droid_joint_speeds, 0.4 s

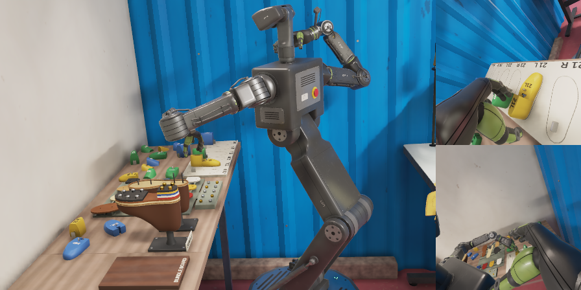R joints 131 118 -57 139 -21 71 -116, 130 -207 486, -11 91 -40, 98 15 8, 96, tips 15 -12 123, 21 106 124, 4 106 125, -13 107 122, -28 104 102. L joints 64 59 -77 108 103 -51 -63, 425 158 79, 20 -9 -97, 11 99 -7, 62, tips 15 -8 124, 24 -85 126, 6 -85 125, -10 -40 66, -21 -39 59. Torso joints 460. Base. Camera -924 1642 694, 60 -74 -29, -79 -61 -9

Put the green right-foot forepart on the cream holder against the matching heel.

[0.00, 0.00, 0.00, 0.00, 0.00, 0.00, 0.00, 0.00, 0.000, 0.000, 0.000, 0.000, 0.000, 0.000, 0.000, 0.000, 0.000, 0.000, 0.000, 0.000, 0.000, 0.000, 0.000, 0.05, -0.13, 0.05, -0.53, 0.48, -0.53, -1.11, 0.35, 0.000, 0.000, 0.000, 0.000, 0.000, 0.000, 0.000, 0.000, 0.000, 0.000, 0.000, 0.000, 0.000, 0.000, 0.000, 0.000, 0.000, 0.000, 0.000]
